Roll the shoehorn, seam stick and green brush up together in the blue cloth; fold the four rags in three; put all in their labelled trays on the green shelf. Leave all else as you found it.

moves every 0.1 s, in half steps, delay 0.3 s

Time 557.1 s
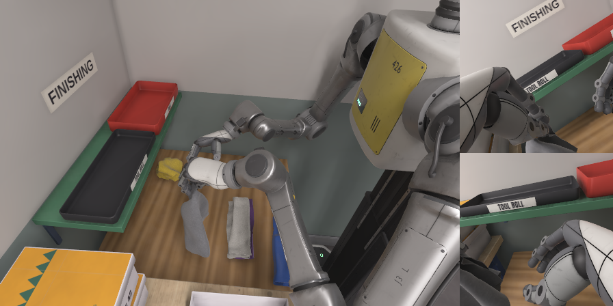C541 R486643396483569429403500523026t515530634i525572635m507572635r489572631e590644467 L482628368464591522590540480000t517459636i526447635m507446637r489449631e556620275

Lt503478492
Lt503478492
Lt503478492
Lt503478492
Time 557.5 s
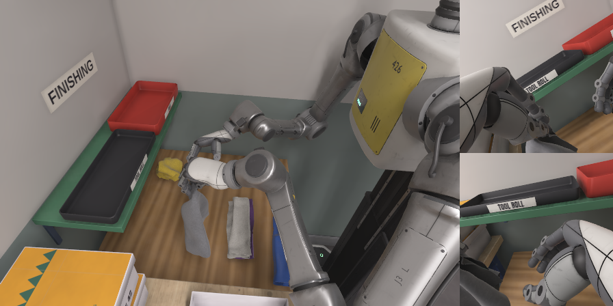C541 R486643396483569429403500523026t515530634i525572635m507572635r489572631e590644467 L482628368464591522590540480000t517459636i526447635m507446637r489449631e556620275

Lt503478492
Lt503478492
Lt503478492
Lt503478492
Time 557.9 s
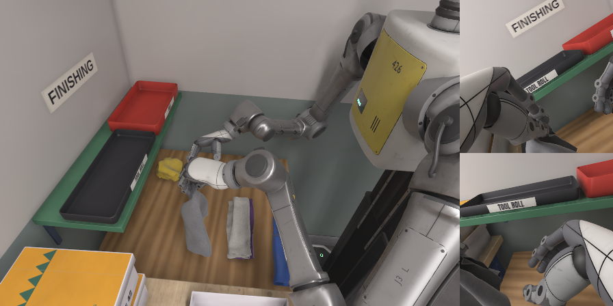C541 R486643396483569429403500523026t515530634i525572635m507572635r489572631e590644467 L482628368464591522590540480000t517459636i526447635m507446637r489449631e556620275

Lt503478492
Lt503478492
Lt503478492
Lt503478492
R499498494497498500500t500502500i500497500m500498500r500497500 Lt503478492
R493500479497494500500t501504500i500495500m500496500r500495500 Lt503478492
R489500466497490500500i500495500m500496500r500495500 Lt503478492
R487500462497488500500t501503500m500496500 Lt503478492
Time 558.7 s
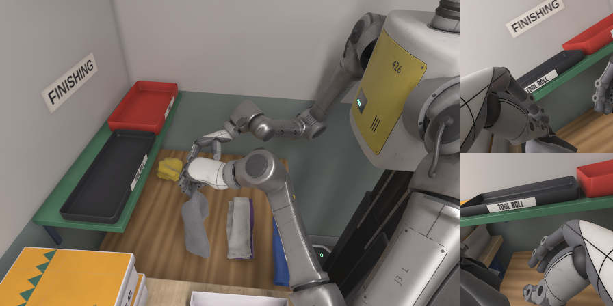C541 R486643396483569429403500523026t515530634i525572635m507572635r489572631e590644467 L482628368464591522590540480000t517459636i526447635m507446637r489449631e556620275

R487500464497488500500t499500500m500501500 Lt503478492
R490500471497488500500t500505499i499496499m500499500 Lt503478492
R491500475497488500500t500501500i500499500m500498500 Lt503478492
R492498481496488502500t500502500i500499500m500499500 Lt503478492
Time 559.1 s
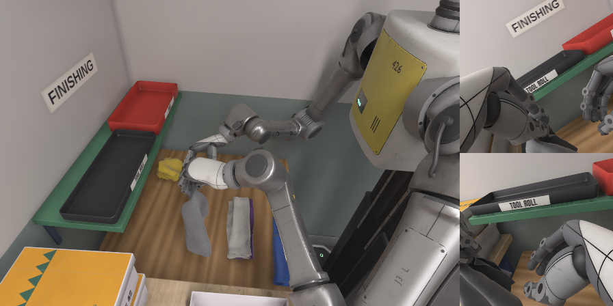C541 R483643389488567427401500516017t516534634i525566636m507567635r489566631e586643465 L482628368464591522590540480000t517459636i526447635m507446637r489449631e555620275

R494498485496488502500t500507498i500496499m500498499 Lt503478492
R497498490497488500500t500500501i500501500m500499500 Lt503478492
R499498494497488500500 Lt503478492
Lt503478492
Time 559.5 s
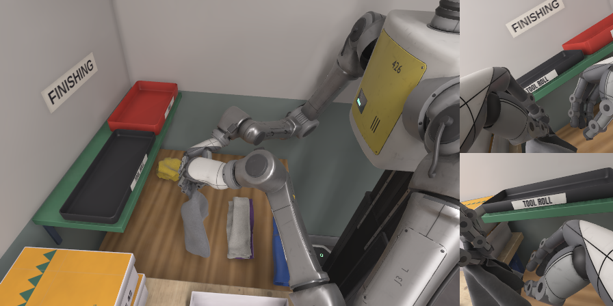C541 R481644384494566425400500508014t516536634i525564635m506566635r489566631e580641466 L482628368464591522590540480000t517459636i526447635m507446637r489449631e556620275

Rt500499500 Lt503478492
Lt503478492
Lt503478492
Lt503478492
